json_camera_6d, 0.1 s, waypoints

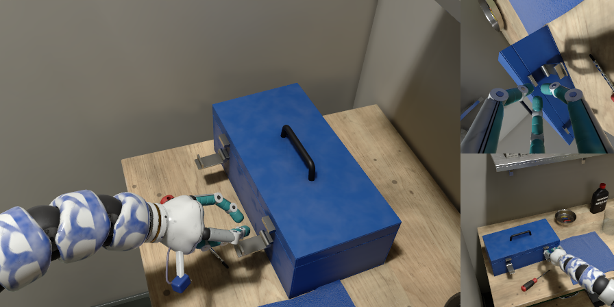R 10 124 841, 79 13 60, -56 -23 79, 15, tips 0 -16 147, 13 8 147, -13 8 147. Camera 841, 0 -68 -73
{"arm": {"position": [0.010, 0.124, 0.841], "rotation": [-0.243, 0.964, 0.110, -0.563, -0.233, 0.793], "gripper": 0.015, "thumb": [0.000, -0.016, 0.147], "index": [0.013, 0.008, 0.147], "middle": [-0.013, 0.008, 0.147]}}

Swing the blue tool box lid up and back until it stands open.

{"arm": {"position": [0.037, 0.116, 0.847], "rotation": [-0.243, 0.964, 0.111, -0.562, -0.233, 0.793], "gripper": 0.059, "thumb": [0.000, -0.040, 0.147], "index": [0.035, 0.020, 0.147], "middle": [-0.036, 0.021, 0.147]}}
